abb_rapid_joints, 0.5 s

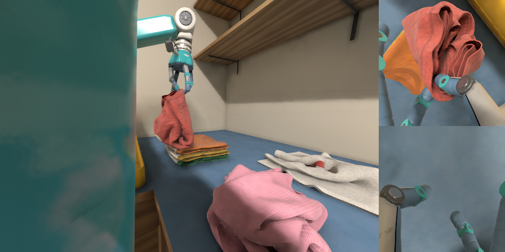R joints 100 73 -84 96 107 -89 -120, 489 -323 164, 0 -1 -100, -96 29 0, 34, tips 0 -24 123, 91 0 113, 0 24 123, -96 0 109. L joints 87 109 -62 108 -64 110 -161, 323 488 248, -11 1 -99, -99 10 11, 0, tips 0 -1 121, 75 0 122, 0 -15 120, -76 0 122. Torso joints 345. Base. Head 60 9. Camera 125 80 194, 50 85 -15, 86 -51 0
T_ROB_R: MoveAbsJ [99.6,73.3,-84.0,96.2,106.8,-88.9,-120.1], vmax, fine, tool0;
T_ROB_R: g_MoveTo 33.8;
T_ROB_R: Set_thumb [0.0,-23.6,123.0];
T_ROB_R: Set_index [91.4,0.0,112.7];
T_ROB_R: Set_middle [0.0,23.6,123.2];
T_ROB_R: Set_ring [-96.2,0.0,108.6];
T_ROB_L: MoveAbsJ [87.1,108.8,-62.5,107.8,-64.4,109.6,-161.4], vmax, fine, tool0;
T_ROB_L: g_MoveTo 0.0;
T_ROB_L: Set_thumb [0.0,-1.5,121.0];
T_ROB_L: Set_index [75.3,0.0,121.7];
T_ROB_L: Set_middle [0.0,-14.8,120.2];
T_ROB_L: Set_ring [-75.7,0.0,122.1];
Set_torso [345.0];
Set_base [0.0,0.0,0.0];
Set_head [59.5,8.6];

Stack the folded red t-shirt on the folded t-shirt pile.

T_ROB_R: Set_index [95.1,0.0,109.2];
T_ROB_R: Set_middle [0.0,23.3,123.1];
T_ROB_R: Set_ring [-96.4,0.0,108.5];
T_ROB_L: MoveAbsJ [86.2,98.6,-63.1,98.7,-68.1,113.5,-161.6], vmax, fine, tool0;
T_ROB_L: Set_thumb [0.0,-23.4,101.8];
T_ROB_L: Set_index [74.9,0.0,122.3];
T_ROB_L: Set_middle [0.0,15.8,97.7];
T_ROB_L: Set_ring [-75.5,0.0,122.2];
Set_head [59.4,8.6];
